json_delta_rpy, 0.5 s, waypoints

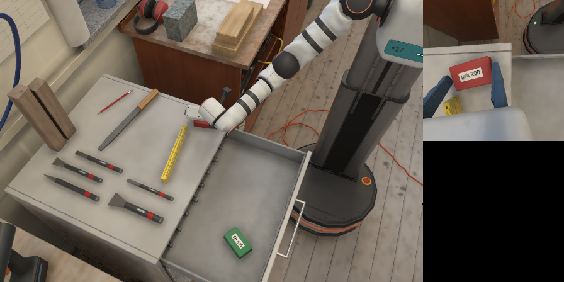R 297 -495 894, -49 -11 -86, -23 97 0, 96. Camera 982 -171 1893, -49 -26 -83, -42 91 -4

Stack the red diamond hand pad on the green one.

{"arm": {"position": {"x": 0.5, "y": 0.3, "z": -14.2}, "rotation": {"roll": 0.2, "pitch": -0.6, "yaw": 0.0}}}
